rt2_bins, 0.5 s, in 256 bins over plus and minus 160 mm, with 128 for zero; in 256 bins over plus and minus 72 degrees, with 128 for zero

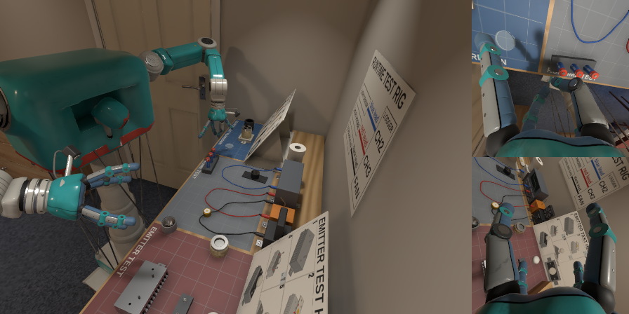R 465 -223 311, 60 72 -34, 79 -60 12, 126, tips 0 -73 123, 72 0 123, 0 72 123, -72 0 123. L 309 370 132, 2 -8 -100, 93 -38 5, 7, tips 0 10 123, 92 0 112, 0 -10 123, -92 0 112. Base. Camera 804 -424 664, -36 73 -58, 88 47 5

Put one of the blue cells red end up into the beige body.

0 128 128 128 128 128 128 0 128 128 128 128 128 128 128 128 128 128 128 128 131 105 125 132 130 114 240 128 128 128 128 128 128 128 128 128 128 128 128 128 128 128
